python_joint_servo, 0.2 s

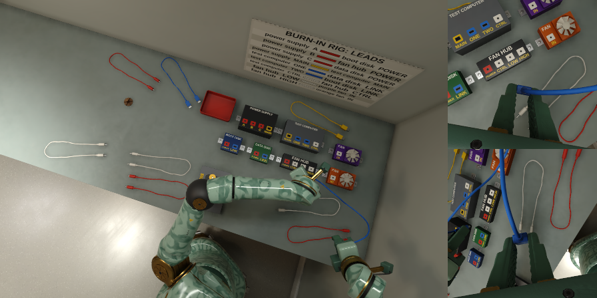R joints 142 19 -85 74 -106 114 -131, 563 -52 343, 30 24 -92, -38 -85 -35, 16. L joints 146 21 -116 74 140 -88 60, 655 134 249, 40 -6 -91, -20 -98 -3, 16. Torso joints 193. Base. Camera 375 271 1272, 13 13 -98, 74 -67 1
right.servo_j([2.480, 0.339, -1.491, 1.287, -1.849, 1.988, -2.290])
right.gripper.move(0.016)
left.servo_j([2.553, 0.373, -2.032, 1.290, 2.436, -1.531, 1.044])
left.gripper.move(0.016)
torso.move(0.193)
base.move(0.000, 0.000, 0.000)

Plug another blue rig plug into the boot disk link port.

right.servo_j([2.481, 0.352, -1.526, 1.400, -1.901, 1.947, -2.323])
right.gripper.move(0.000)
left.servo_j([2.580, 0.423, -2.022, 1.323, 2.404, -1.582, 1.202])
left.gripper.move(0.000)
torso.move(0.195)
